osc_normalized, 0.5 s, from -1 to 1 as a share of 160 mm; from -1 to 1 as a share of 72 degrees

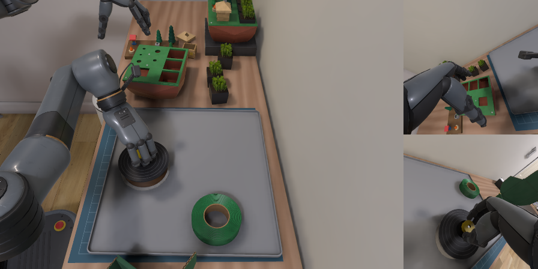R 552 -78 83, -1 0 -100, 39 -92 0, 30, tips 17 24 123, 26 72 124, 6 70 124, -14 66 121. L 571 198 250, 0 0 -100, -100 0 0, 96, tips 17 13 122, 29 -106 123, 6 -107 125, -18 -107 121. Camera 565 -545 670, 19 62 -76, 96 -28 2

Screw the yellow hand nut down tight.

[0.000, -0.004, -0.002, 0.006, 0.003, 0.735, 0.10, 0.000, -0.042, 0.000, 0.004, 0.032, 0.000, 0.000, 0.035, 0.000, -0.007, 0.064, 0.000, 0.000, 0.001, 0.000, 0.000, 0.000, 0.000, -1.00, 0.000, 0.000, 0.000, 0.000, 0.000, 0.000, 0.000, 0.000, 0.000, 0.000, 0.000, 0.000]
